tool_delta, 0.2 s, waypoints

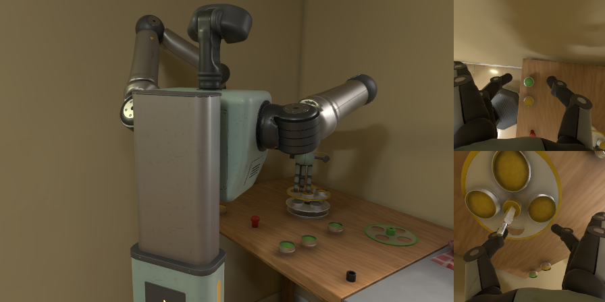R 303 455 1434, -7 100 1, -16 0 -99, 75, tips 0 -47 145, 23 100 131, 0 46 147, -23 99 133. L -109 283 1523, -29 87 40, 81 0 59, 59, tips 0 40 145, 23 -101 131, 0 -38 147, -23 -102 129. Base. Camera 582, 0 22 98, 100 -1 0

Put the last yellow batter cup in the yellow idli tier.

R448511512500496508501t500499500i500503497m500501500r500503496 L500500500500500500501t500500501i500497497m500500500r500500500 B500500500
